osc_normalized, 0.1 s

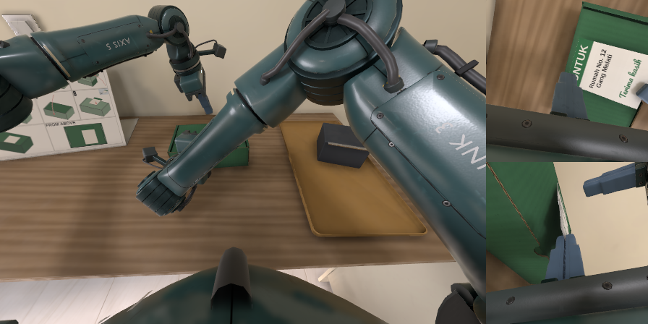R 490 60 994, 94 -30 -16, 18 1 98, 0. L 600 77 1028, 21 -22 -95, -98 -10 -19, 0. Base. Camera 113 -4 1260, 73 -3 -68, -5 -100 0

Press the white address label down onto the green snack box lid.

[0.000, 0.000, 0.000, 0.000, 0.000, 0.000, 1.00, 0.001, -0.030, -0.085, 0.000, 0.000, 0.000, 1.00, 0.000, 0.000, 0.000]
